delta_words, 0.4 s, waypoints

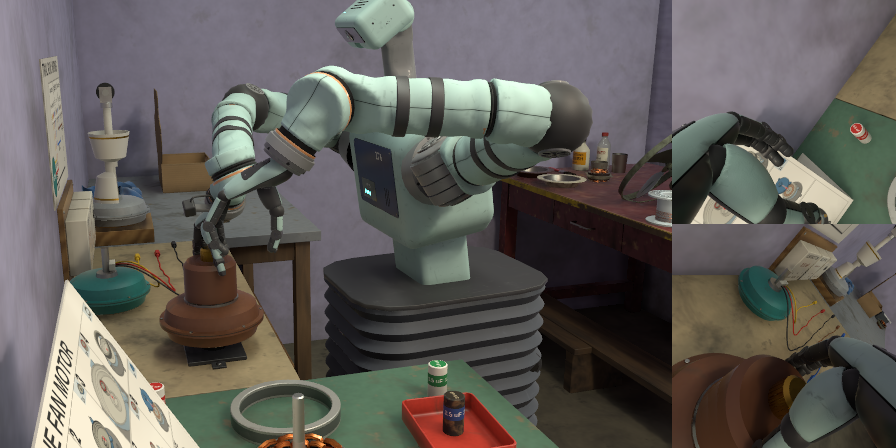R -220 367 1200, 0 100 0, -50 0 86, 81, tips 10 -14 102, 18 91 104, 3 88 105. L -111 244 875, 0 100 0, 100 0 9, 47, tips 13 -9 104, 20 -69 105, 5 -69 105. Base. Camera 527, 0 24 97, 100 0 0

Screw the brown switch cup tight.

R away 1 ccw 36t501492495i500510493m501511495 L left 1 open 1t500500500i500500500m500500500 B500500500
